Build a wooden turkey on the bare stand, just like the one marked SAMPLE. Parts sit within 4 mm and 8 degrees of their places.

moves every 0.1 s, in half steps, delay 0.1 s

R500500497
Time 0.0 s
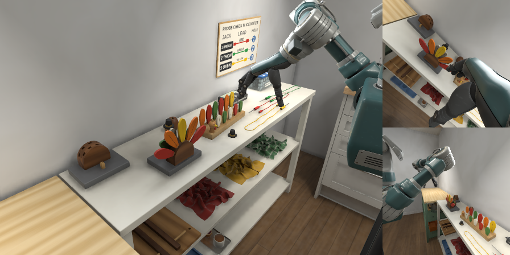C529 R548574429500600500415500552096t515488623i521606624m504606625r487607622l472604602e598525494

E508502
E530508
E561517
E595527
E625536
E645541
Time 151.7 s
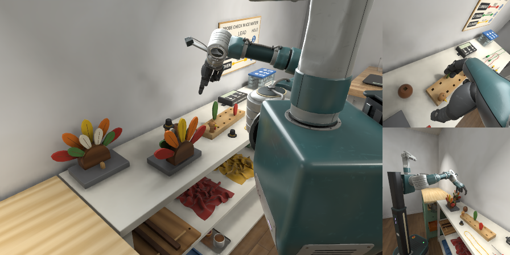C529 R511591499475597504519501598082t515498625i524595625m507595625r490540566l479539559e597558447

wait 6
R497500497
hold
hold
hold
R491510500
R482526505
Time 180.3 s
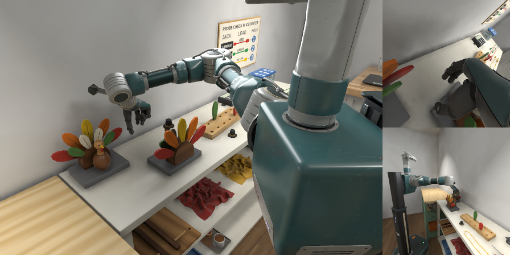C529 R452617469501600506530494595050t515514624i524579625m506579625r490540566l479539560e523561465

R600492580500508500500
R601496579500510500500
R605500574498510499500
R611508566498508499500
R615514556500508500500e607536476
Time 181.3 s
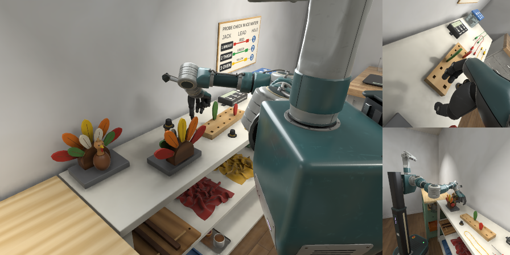C529 R511623504501600501544498590050t515514624i524579625m506580625r490540566l479539560e582578456

R617536538500510500500
R616544531500510500500e566512451
R609552525498508499500e557516451
R591556517498506499500e542516460
R568554511
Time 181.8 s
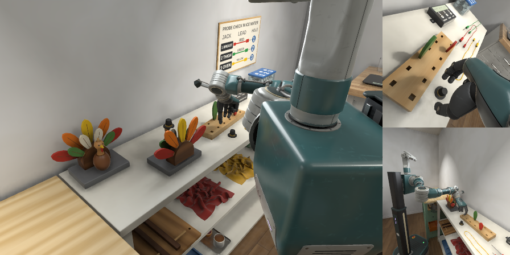C529 R541634512501600499551500586050t515514624i524579625m506580625r490540566l479539560e599581444

R537542506500502500500
R513528501500502500500
R498514499
hold
hold
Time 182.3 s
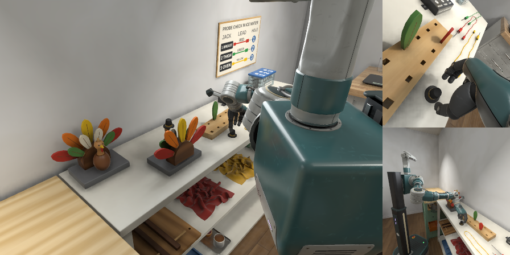C529 R548643514501600499552500585050t515514624i524579625m506580625r490540566l479539560e601582442

hold
hold
hold
R495498498
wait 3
R497506497t500504500i500496500m500496500
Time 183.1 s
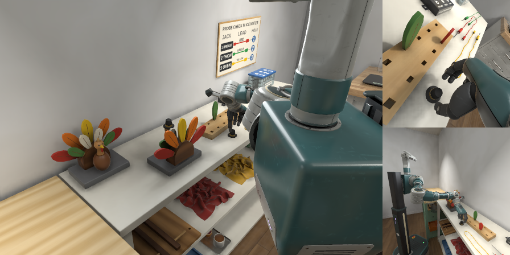C529 R547642514501600499552500585050t515514624i524579625m506580625r490540566l479539560e600582442

R497516497t500505500i500495500
R496528498m500496500e491496509
R496532498t500504500i500495500m500496500e492484512
R497526497t500503500i500495500m500496500e493486510
R497514497t500503500m501496500
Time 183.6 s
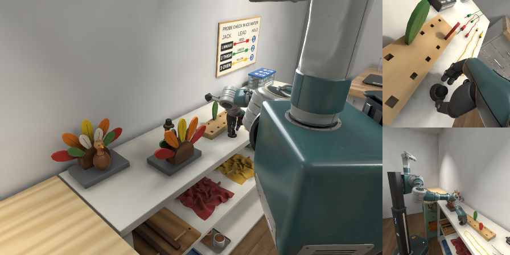C529 R547649514501600499552500585037t515520624i524571625m506573625r490540566l479539560e599580443

Rt500503500i500496500m501496500
Rt500503500i500496500m500496500
Rt500503500i500496500m500496500
Rt500504500i500496500m500496500
Ri500496500m500496500
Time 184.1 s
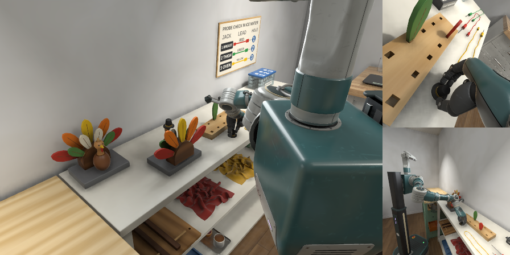C529 R547649514501600499552500585027t515525624i524565625m506567625r490540566l479539560e599580444

R499500497t500504500i500495500m500496500
Rt500504500i500495500m500496500
Ri500495500m500496500
Rt500499500i499500500m500496500
Rt500501500i499498499m499500500
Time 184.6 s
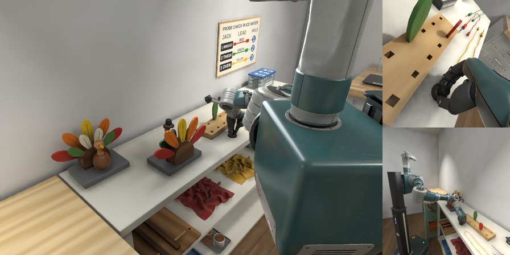C529 R547650514501600499552500585020t515527624i524561626m506562625r490540566l479539560e599580443

Rt500506499i499496499m500499499r500500499l500500499
Rt501511498i499494499m500498499r500500497l501500497
R498498499i499495499
R498494499i499494498m500497499r500500497l501501497
R495482496r500500497l501500497
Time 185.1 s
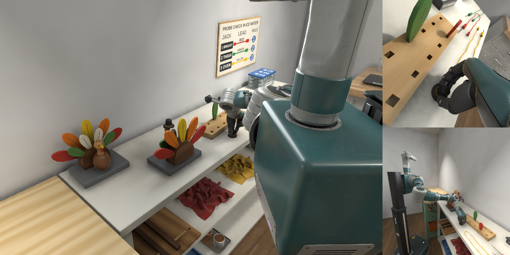C529 R547649514501600499552500585018t515528624i524561626m506562625r490540563l479539557e599580443

R488466492502498501500m500496499r500500497
R471442482502494501500t501510498r500500497l500500498
R451424471500492500500r500500497l500500498
R431412462500488500500t501511497l500500498
R419412457500486500500t501512497i499493498m500496498r499501498l500501498e472484527
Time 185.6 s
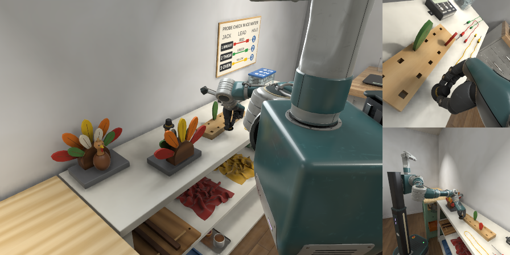C529 R540636510500600500549500587018t515528625i524561626m506561625r491540559l479539554e599577444

R404424454500482500500e460492535
R393440456498482499500t501512497l500501499e444492545
R383456458498480499500m499495498r500501499l500501499e429492551
R378464458500480500500e417488552
R375468456500478500500e411488550
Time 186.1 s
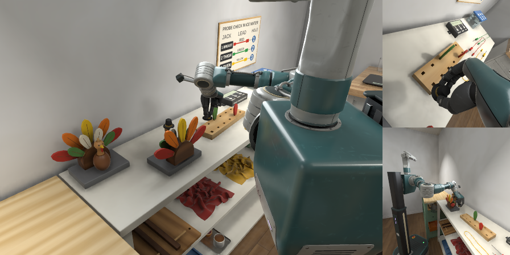C529 R514620499501600500534500594018t515528624i524561626m506561625r490541557l478541552e588574453

R375468456500478500500t502512497r500502499l500501499e407488546
R377468457500480500500e400486540
R379468452500480500500e401480534
R384470441500478500500e403482526
R391474431500478500500
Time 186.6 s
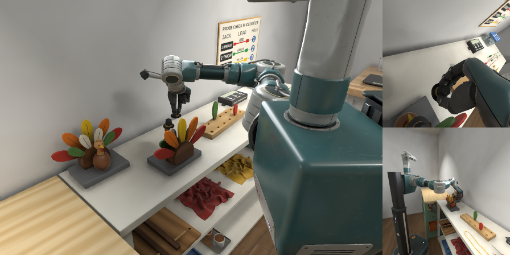C529 R479611486501600500514500599018t515528624i524561626m506561625r490543556l478542551e558569466

R397478422499480502500
R400478415499480502500
R401478413502478501500
R401480413502478501500
R400482415499478502500
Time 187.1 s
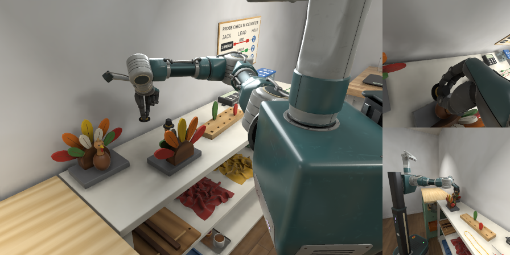C529 R452606466501600501495499600017t515528624i524561626m506561625r490543556l478542551e532563467

R399484417499478502500e401470477
R397492422499478502500e399474472
R397498431500480500500e404476465
R415514446500484500500
R436518462501488503500
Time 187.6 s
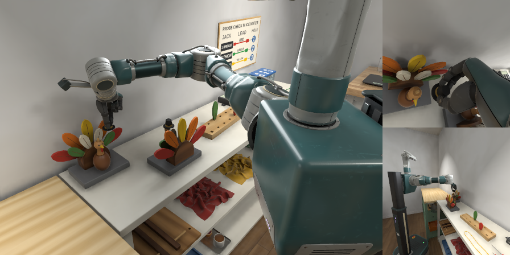C529 R427605449501600501478500598017t515528624i524561626m506561625r490543556l478542551e510557461

R467518481
R490514493499496502500
R501508498
hold
hold
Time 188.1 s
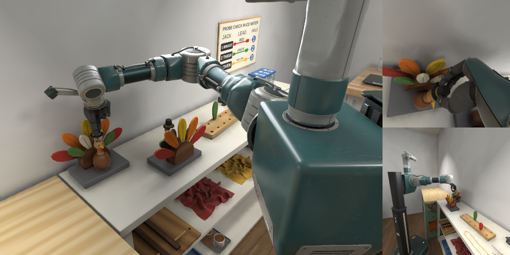C529 R421609446500600500474500597017t515528624i524561626m506561625r490543556l478542551e503557458

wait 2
R503498497
R506498496
R508498497
hold
R503498499
hold
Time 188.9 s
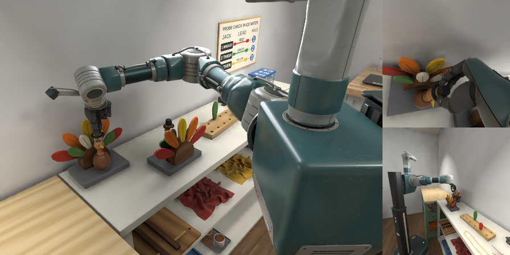C529 R421609445500600500474500597017t515528624i524561626m506561625r490543556l478542551e503557458

hold
R501504498499498497500
R501510498499496497500
R501510498498496499500
hold
hold
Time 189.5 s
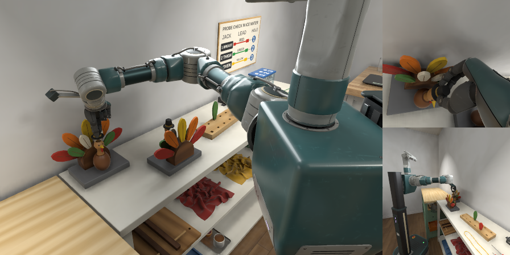C529 R421611445501600500472501596017t515528624i524561626m506561625r490543556l478542551e503558458

hold
hold
R501500498500498500500
R501502498
R501506498
R503510497
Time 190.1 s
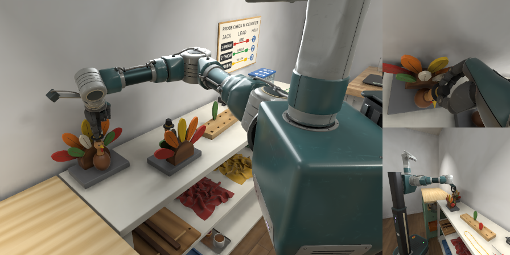C529 R421612445501600499471501596017t515528624i524561626m506561625r490543556l478542551e503558458

R503512497
R503510497
R501510498
R501510498
R502512496
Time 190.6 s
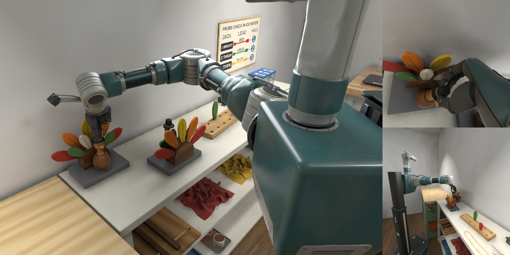C529 R421615445501600499471501596017t515528624i524561626m506561625r490543556l478542551e503559458

R503508497
R503498499t501512497m500497499
hold
R501498498
hold
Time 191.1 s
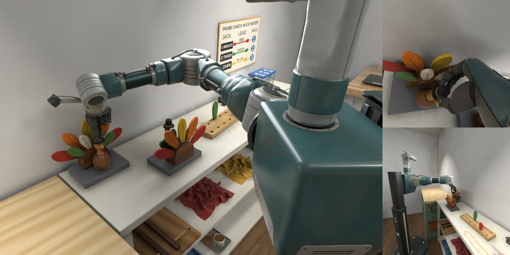C529 R421615446501600499471501596017t515528624i525561626m506561625r490543556l478542551e503559458

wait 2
Rt501510497
Rt500504499i499497499m500499499
Rt500499500i500501500m500501500
R503498497t500499500
Rt500498500i500502500m500502500
Rt500498500i500502500m500503500
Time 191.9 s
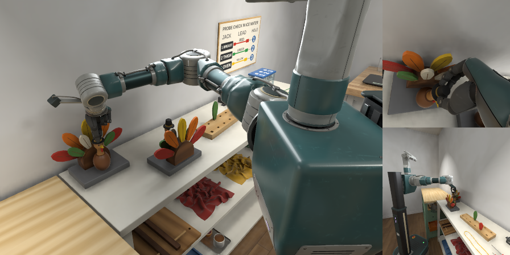C529 R421615445501600499471501596021t514526624i525562626m506563625r490543556l478542551e503559458

Rt500496500i500505500m500505500
Rt501491500i500512500m500510501r500497503l500499501
Rm500510500r500498506l501498505
Rt500496500i499508499r500499505l500498504
Rr500500503l501498506
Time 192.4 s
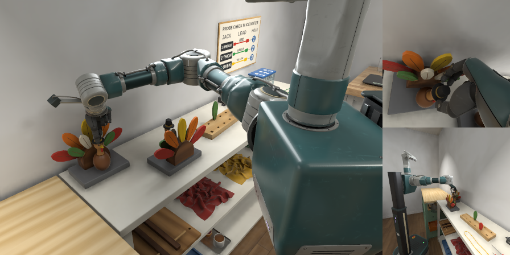C529 R421615445501600499471501596042t515518624i524575626m506574625r490541561l478540554e503559458

Ri499501500r500500502
Rr500500502l501499504
Rr500500502
R501496498r500500502
R503484499r500500502
R503466497r500500502
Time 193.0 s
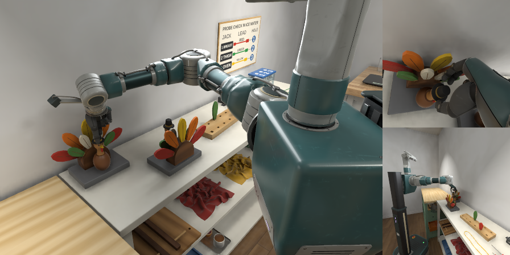C529 R421615445501600499471501596042t515518624i523576626m506575625r490540564l479539559e503559458

R507442494
R513418491
R524402487
R532398484
R531418485e512478503
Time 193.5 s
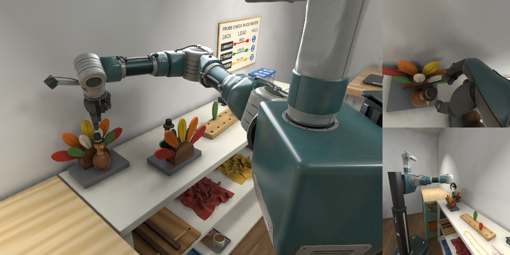C529 R424596444501600499471501596042t515518624i523576626m506575625r490540566l479539559e505555459

R523444488e506482501
R512472492e503486499
R504488495e502498501
hold
hold
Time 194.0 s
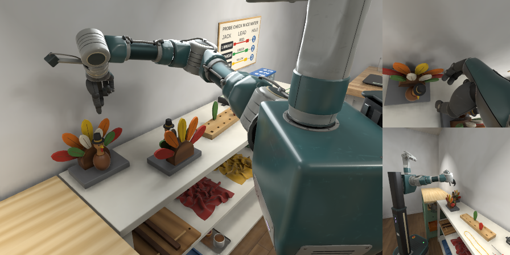C529 R427586442501600499471501596042t515518624i523576626m506575625r490540566l479539559e506552459

hold
hold
hold
hold
hold
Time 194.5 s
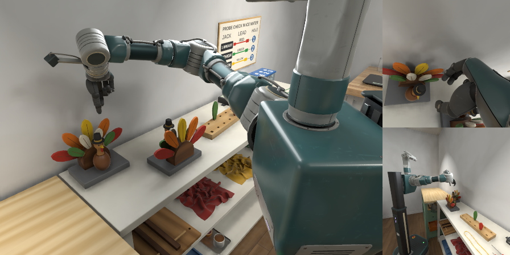C529 R427586442501600499471501596042t515518624i523576626m506575625r490540566l479539559e506552459

hold
hold
hold
hold
hold
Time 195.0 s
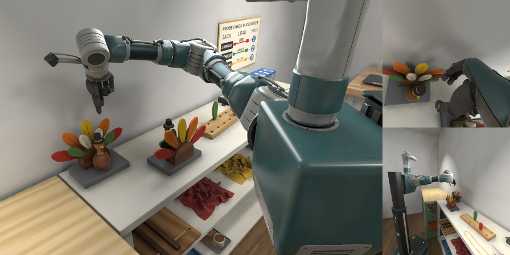C529 R427586442501600499471501596042t515518624i523576626m506575625r490540566l479539559e506552459

done
